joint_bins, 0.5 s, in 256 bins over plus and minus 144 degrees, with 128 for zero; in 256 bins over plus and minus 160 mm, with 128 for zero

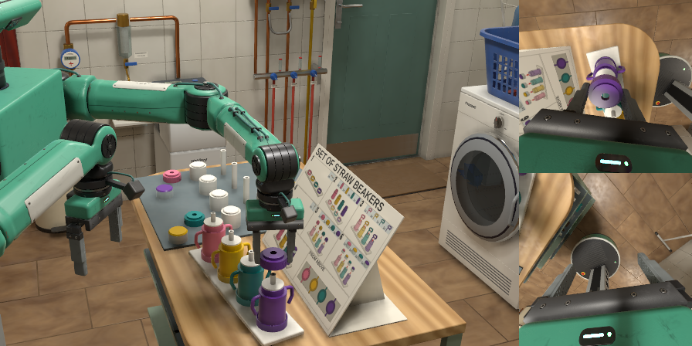R joints 101 67 -81 140 -73 99 -94, 362 -269 269, 0 0 -100, -21 -98 0, 110. L joints 91 -2 -90 61 91 -90 163, 664 -104 180, 0 0 -100, -98 -19 0, 55. Torso joints 640. Base. Camera 737 -1224 873, -8 91 -41, 99 10 2

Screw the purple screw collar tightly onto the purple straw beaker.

127 128 128 128 127 128 128 255 127 128 126 128 128 130 128 105 131 128 128 128
